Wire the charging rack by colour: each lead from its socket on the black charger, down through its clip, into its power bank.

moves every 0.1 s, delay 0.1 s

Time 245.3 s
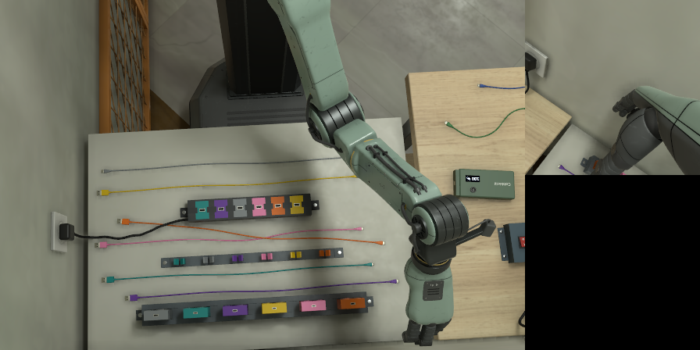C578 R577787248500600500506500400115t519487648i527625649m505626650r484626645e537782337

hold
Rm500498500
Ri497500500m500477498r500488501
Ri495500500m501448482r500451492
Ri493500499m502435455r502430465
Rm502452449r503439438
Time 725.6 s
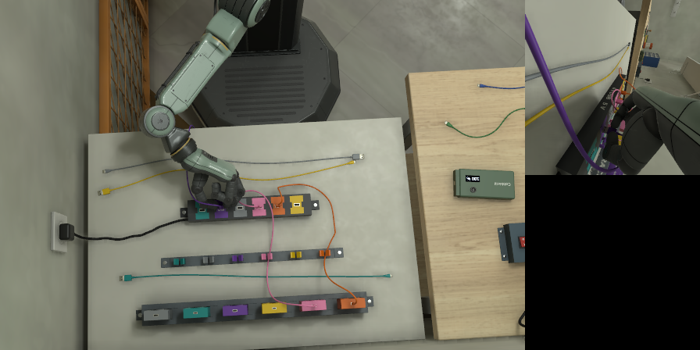C578 R476845299506551414600502508001t522542628i524571631m508554576r486551568e490804413

hold
R499501500501500498500
R499502500501500496500
R499501500500500496500t501505498i501495498
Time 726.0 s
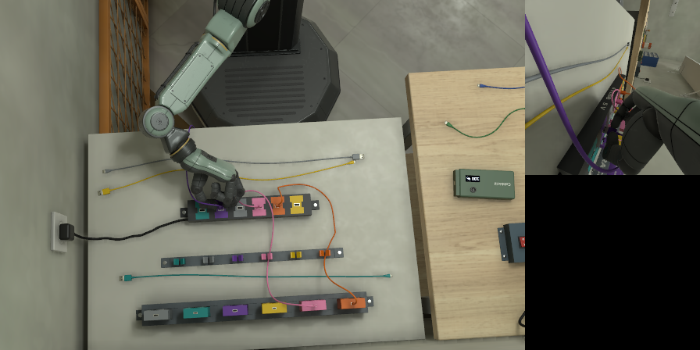C578 R475845299507551414600499508001t522542628i524571631m508554576r486551568e489804413

Rt501506498i501494498
R501501500500500504500t501505498i501495498m500500499r500501499
R503501500499500510500t501504498
R503501500499500509500t501505498
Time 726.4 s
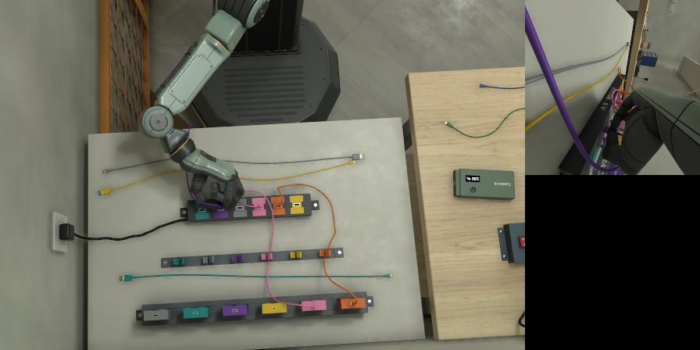C578 R476845299505551414600505508001t522543628i525571631m508554576r486552567e491804414

R501501500500500505500t501504499
R499501500500499499500
R498501500500500494500t501504498m500500501
R499501499501500495500t501506497i500494497
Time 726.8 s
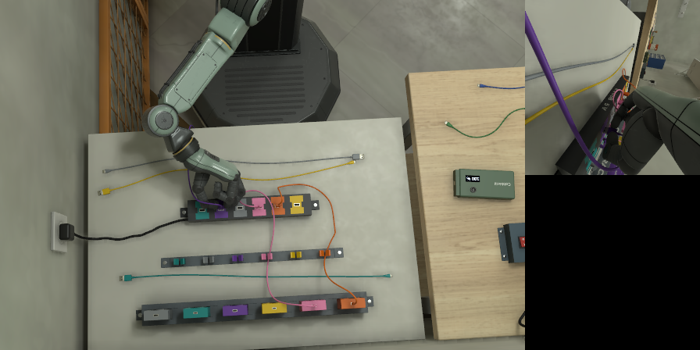C578 R476846299505551414600505508001t522542629i525571631m508554576r486552567e491804414

Ri501493497
Ri501494497m500500499
R500500500t501505498i501495498
Ri501494497
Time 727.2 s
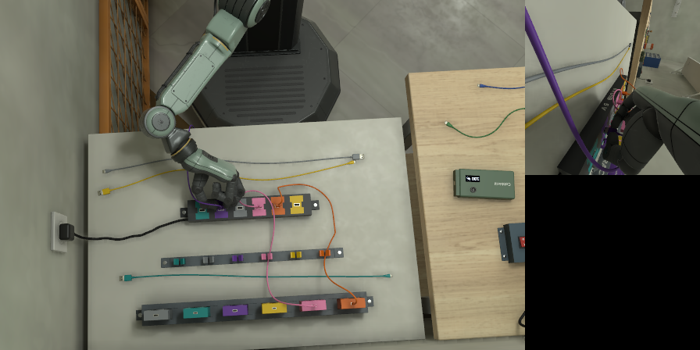C578 R476846299506551414600503509001t522542629i524571631m508554576r486552567e490804413

Rt501504498i500496498
R499501500500500497500m500500501r500499501
R498502500500500495500
R498502499500500496500t501505498i501495498
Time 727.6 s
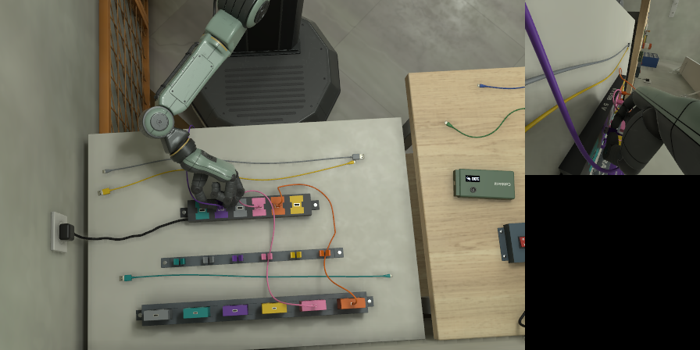C578 R475846299508551414600498508001t522542628i524571631m508554576r486551568e489804412

R499501499500500498500t501506498i501494497
R501501500500500504500i501493497
R502502500499500510500t501507497i501492496r500501499
R503502500499500509500t502508496
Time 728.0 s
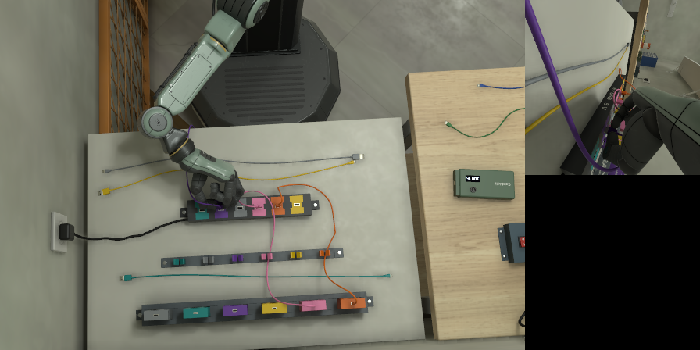C578 R475846299505551414600505509001t522542629i524571631m508554576r486551568e490804413

R502501500500500505500t502509496i502491496
R500501499500500499500m500500499
R499501499500500494500t501506497i501493497
R498501500500500495500t502507497
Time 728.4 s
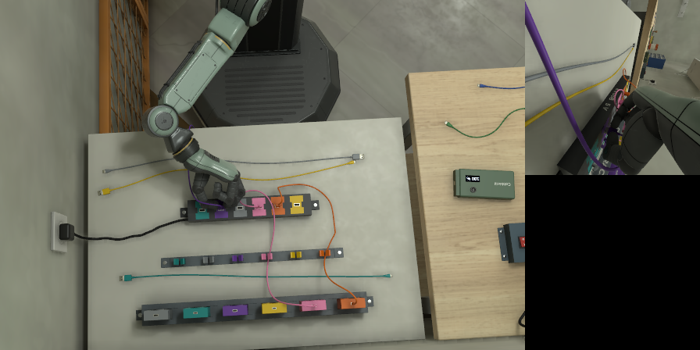C578 R476846299505551414600504508001t521542629i524571631m508554576r486552567e490804413

Rt502508496i501492496
Rt502509496i502491495
hold
hold
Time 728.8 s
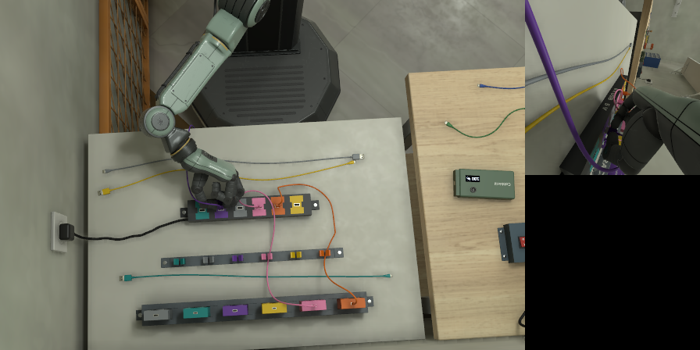C578 R475846299506551414600503508001t522542629i524571631m508554575r486552567e490804413

hold
Rt501505497i501494497m500500503r500499503
Rt501499499i500501499m500499507r500497508
Rt501494500i499505499m500499512r500498507
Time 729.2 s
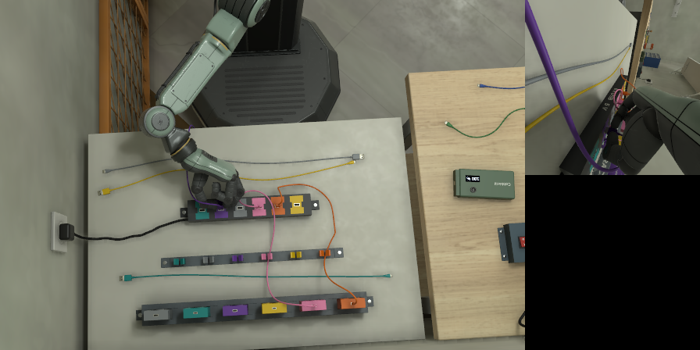C578 R475846299506551414600503508001t522542628i524571631m508553578r487551570e490804413

Rt501493501i499506500m500499510r500497509
Rt500494501m500500503r500499506
Rt500498500m500500503
hold
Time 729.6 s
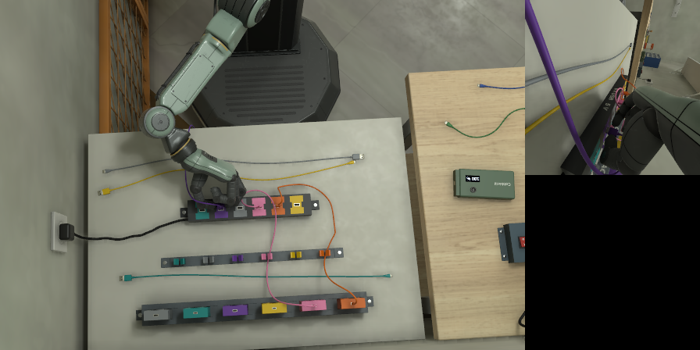C578 R475846299506551414600503508009t522536629i523577631m508552588r487548579e490804413

hold
R500499500
hold
hold
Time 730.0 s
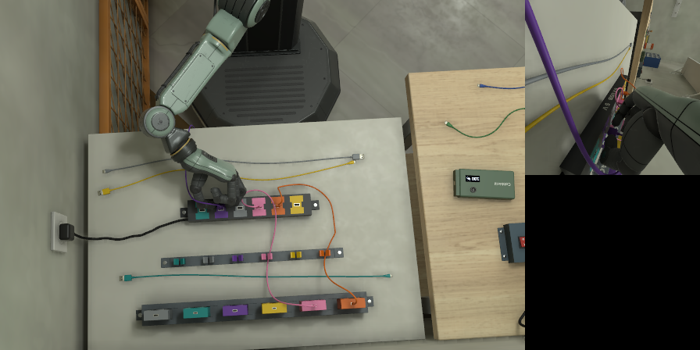C578 R475846299506551414600503508009t522536628i523577631m508552589r486548580e490804413

R500500500501500500500
R501499500504500500500
R501498498508500500500
R501497496513500500500
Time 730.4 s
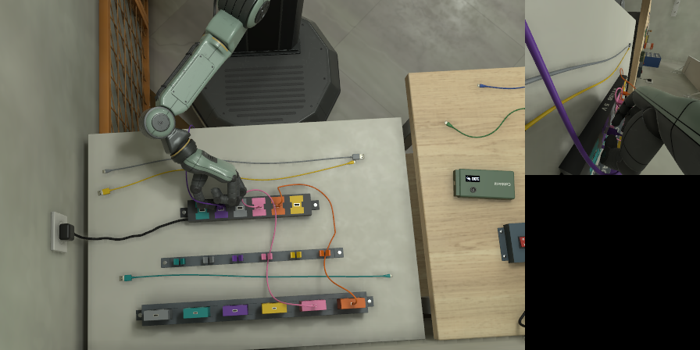C578 R476846299506556417600502509009t523536628i523577631m508552589r486548580e490804412

R500495495518500500500
R501494496521500499500
R500494496522500497500
R500494496523500496500
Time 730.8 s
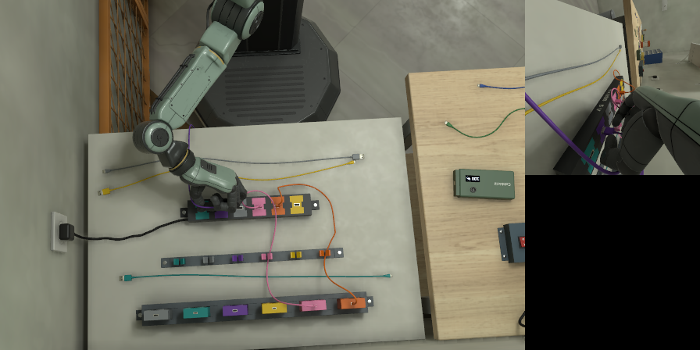C578 R476845298507578438600498508009t523536628i523577631m508552589r486548580e485800401

R500495497522501495500
R500496497517501496500
R500497498512500497500
R500498500507500499500
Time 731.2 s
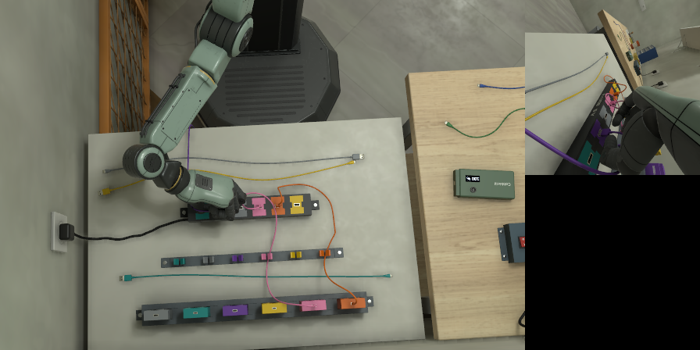C578 R476843298512591461599489506009t523536628i523577631m508552589r486548580e480794389

R500499500
hold
hold
hold
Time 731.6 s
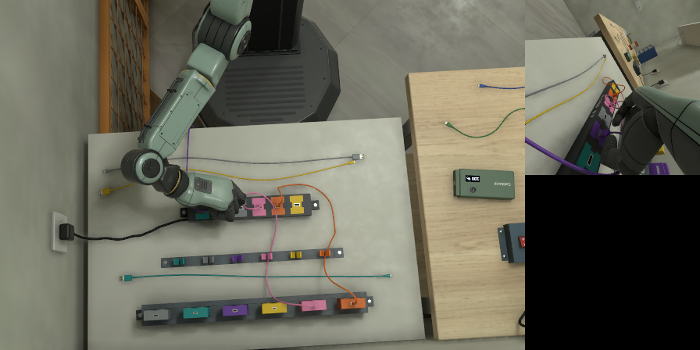C578 R476843298512592462599490506009t523536628i523577631m508552589r486548580e480794389

hold
hold
hold
R500500498t499502500i500497500
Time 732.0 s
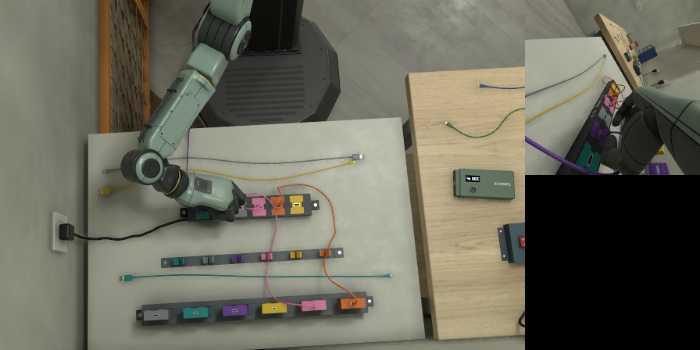C578 R476843298512592462599490506009t523536628i523577631m508552589r486548580e480794389

R499501497t500505500i501495500
Ri501495500
Ri501495500
R500499500i500495500
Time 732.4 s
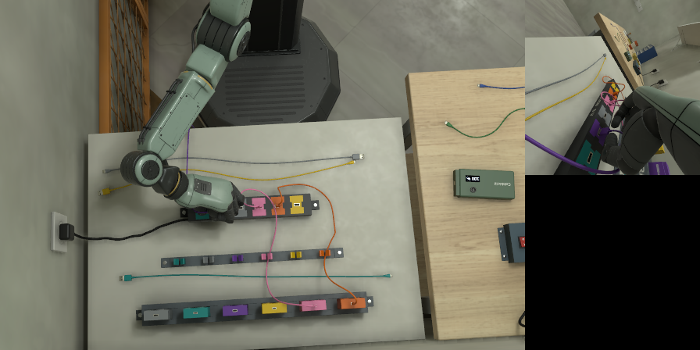C578 R476844297512592462599490506001t523541628i525571631m508552589r486548580e479794388

Ri500495500
Rt499502500i500495500
Rt500503500i501495500
Rt500504500i500499499
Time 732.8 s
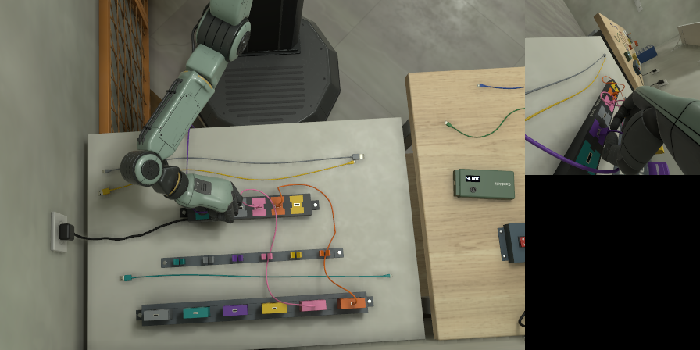C578 R476843297512592462599490506000t522542629i525567631m508552589r486548580e479794388

Rt500504500i500500499
Rt500505500
hold
R500501500t500504500
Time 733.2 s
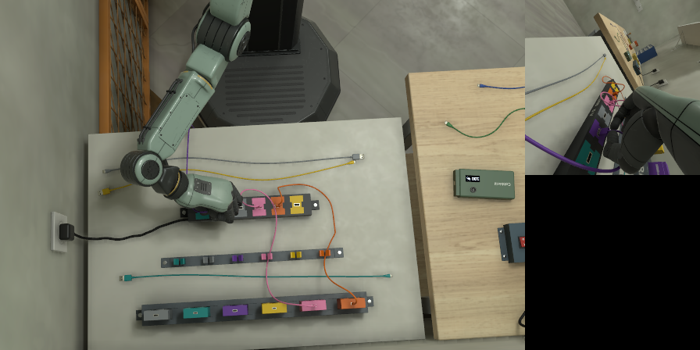C578 R476843297512592462599490506000t522547629i525567631m508552589r486548580e479794388

R501502501t500504500
R501503501t500504500
R501504501500500499500t500504500
R501505501500500498500t501502498i501496498m500500499r500500499
